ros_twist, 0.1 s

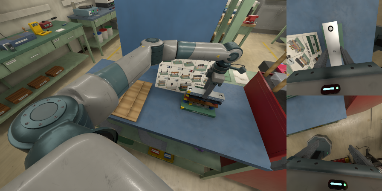R 439 -284 232, 0 0 -100, 0 -100 0, 128. L 705 78 143, 0 0 -100, -92 -38 0, 50. Base. Head 42 48. Camera 115 51 637, 49 45 -75, 67 -74 0

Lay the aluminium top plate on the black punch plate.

right_twist: {linear: {x: 0.000, y: 0.000, z: 0.000}, angular: {x: 0.00, y: 0.00, z: 0.00}}
right_gripper: {position: 0.128}
left_twist: {linear: {x: 0.000, y: 0.001, z: -0.024}, angular: {x: 0.00, y: 0.00, z: 0.00}}
left_gripper: {position: 0.040}
cmd_vel: {linear: {x: 0.000, y: 0.000}, angular: {z: 0.00}}
head: {pan: 0.00, tilt: 0.00}
